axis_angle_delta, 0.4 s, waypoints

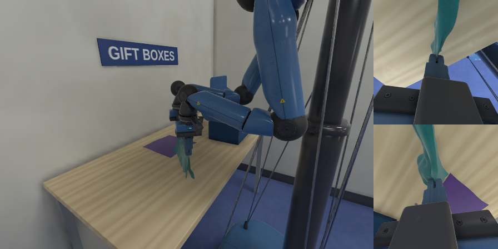R 448 99 158, 0 5 -100, 68 73 3, 2. L 298 239 157, 5 0 -100, -69 -73 -3, 2. Base. Camera -65 743 471, 56 -77 -31, -82 -57 -4

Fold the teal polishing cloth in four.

right position: 0.3 0.5 0.0; rotation: 0.00 0.00 1.00 1.5; gripper: 0.0
left position: 0.0 0.1 0.0; rotation: 0.00 0.00 1.00 1.5; gripper: 0.0
